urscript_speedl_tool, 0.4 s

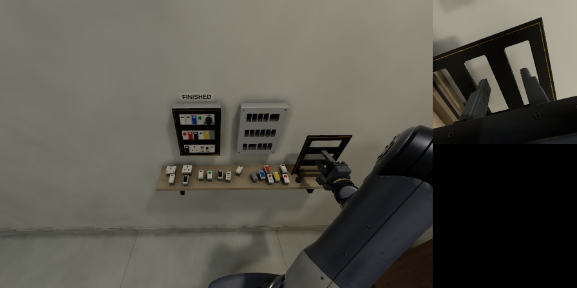R 433 491 497, 0 3 100, 4 -100 3, 46. Base. Camera 1459, 0 64 77, 100 0 0

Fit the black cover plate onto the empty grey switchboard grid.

speedl(in_tool([-0.068, -0.019, 0.057, -0.03, 0.03, -0.06]), a=5)
rq_move(147)
set_base([0.000, 0.000, 0.000])
